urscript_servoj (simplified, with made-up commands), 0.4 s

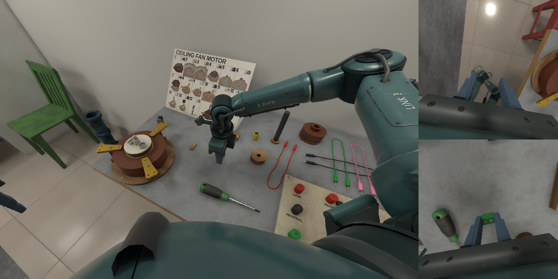R joints 96 41 -114 107 -92 71 15, 428 -177 58, -2 -3 -100, 77 -64 0, 25. L joints 112 82 -107 129 -84 92 -88, 331 330 182, 1 0 -100, 71 -70 0, 46. Torso joints 403. Base. Head -18 46. Camera 106 -26 512, 66 -22 -72, -32 -95 0
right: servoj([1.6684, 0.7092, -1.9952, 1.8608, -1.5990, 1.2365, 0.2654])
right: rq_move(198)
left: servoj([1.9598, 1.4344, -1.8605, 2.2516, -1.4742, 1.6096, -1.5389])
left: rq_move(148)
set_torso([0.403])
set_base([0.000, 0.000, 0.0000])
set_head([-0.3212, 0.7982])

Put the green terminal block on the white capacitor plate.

right: servoj([1.6688, 0.7105, -1.9954, 1.8623, -1.5995, 1.2364, 0.2657])
right: rq_move(255)
left: servoj([1.9603, 1.4344, -1.8600, 2.2529, -1.4735, 1.6102, -1.5376])
set_base([0.061, 0.063, 0.0019])
